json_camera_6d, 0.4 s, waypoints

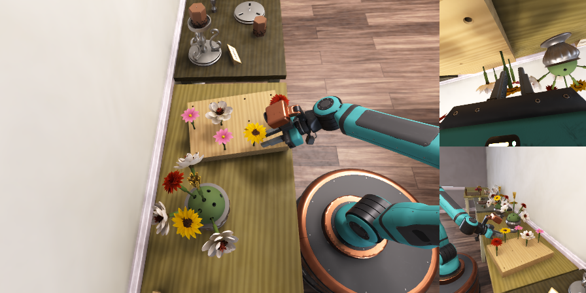R 152 -22 878, -83 35 44, 10 86 -51, 24. Base. Camera 888, -9 -44 -89
{"arm": {"position": [0.152, -0.022, 0.878], "rotation": [0.553, 0.378, 0.743, 0.097, 0.856, -0.507], "gripper": 0.024}, "base": [0.000, 0.000, 0.000]}

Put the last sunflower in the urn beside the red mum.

{"arm": {"position": [0.149, -0.037, 0.882], "rotation": [0.534, 0.333, 0.777, 0.108, 0.884, -0.454], "gripper": 0.024}, "base": [0.000, 0.000, 0.000]}
